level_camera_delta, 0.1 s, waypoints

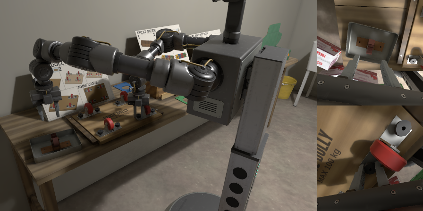R -81 708 1170, 0 100 0, 100 0 1, 24. L -442 577 926, 0 100 0, 86 0 52, 52. Base. Camera 751, 2 48 88, 100 -4 0

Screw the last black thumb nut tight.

R500499500500593500495 L500500500501500500500 B500500500
